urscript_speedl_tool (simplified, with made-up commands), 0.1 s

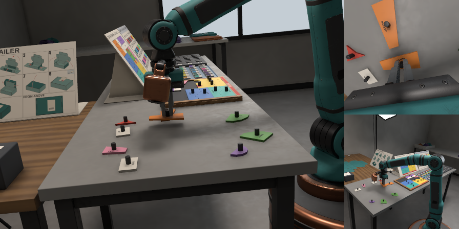R -40 288 967, 0 100 0, 100 0 -4, 11. Camera 331, -3 30 96, 100 9 0

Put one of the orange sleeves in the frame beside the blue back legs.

speedl(in_tool([0.208, 0.015, -0.085, -0.07, 0.04, 1.31]), a=5)
rq_move(255)
